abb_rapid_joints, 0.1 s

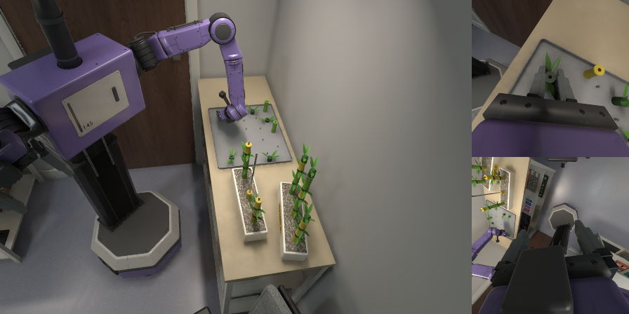R joints 154 68 67 103 -3 -132 101, 401 -292 526, 14 26 -96, -17 -94 -28, 94. L joints 122 46 -9 105 90 70 158, 223 516 38, -64 31 -71, 44 90 0, 22. Torso joints 832. Base. Camera 856 -340 1014, -33 54 -77, 81 59 6
T_ROB_R: MoveAbsJ [153.9,68.0,67.3,103.1,-2.8,-131.5,100.9], vmax, fine, tool0;
T_ROB_R: g_MoveTo 94.0;
T_ROB_L: MoveAbsJ [121.7,46.2,-9.4,105.5,90.0,70.4,158.3], vmax, fine, tool0;
T_ROB_L: g_MoveTo 22.0;
Set_torso [831.8];
Set_base [0.0,0.0,0.0];

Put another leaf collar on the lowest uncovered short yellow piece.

T_ROB_R: MoveAbsJ [153.8,68.0,67.3,103.0,-2.8,-131.6,100.8], vmax, fine, tool0;
T_ROB_L: MoveAbsJ [125.6,43.1,-10.4,110.0,88.2,70.8,158.5], vmax, fine, tool0;
T_ROB_L: g_MoveTo 16.0;
Set_base [0.2,0.0,0.0];
